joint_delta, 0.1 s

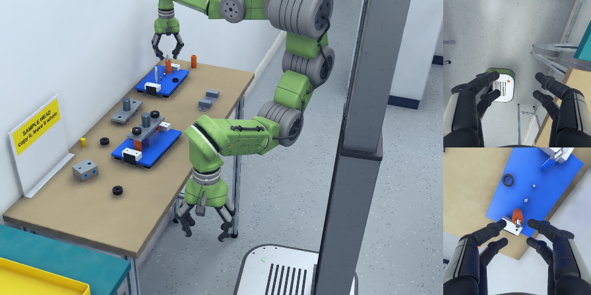R joints 21 31 34 31 39 -117 -6, 607 -400 972, 0 0 -100, 91 41 0, 34, tips 19 -25 147, 18 25 147, -18 24 146, -18 -25 146. L joints 65 -23 54 87 110 159 -132, 224 504 986, 0 0 -100, 100 6 0, 60, tips 18 38 147, 18 -38 147, -18 -38 147, -18 38 147. Torso joints 827. Base. Camera 4 1370 1836, 17 -80 -57, -97 -23 2

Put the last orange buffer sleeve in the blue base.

R510496525518540435523503t500498500i500501500m500501500r500500500 L500496506495507492507501i500500500m500500500r500500500 B500500500
